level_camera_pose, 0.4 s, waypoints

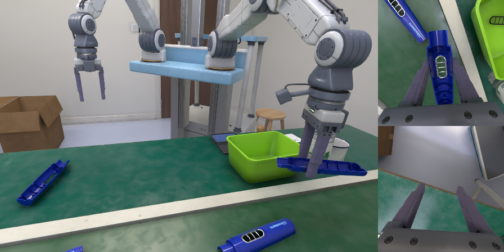R -350 226 782, 0 100 0, 87 0 50, 62. L 270 257 409, -1 100 0, 8 0 100, 42. Camera 389, 1 39 92, 100 -4 0
R413556446500600500587500550062 L568564352499600500508500600042

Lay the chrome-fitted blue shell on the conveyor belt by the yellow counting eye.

R413557446500600500587500550062 L582584348500600500491500600032
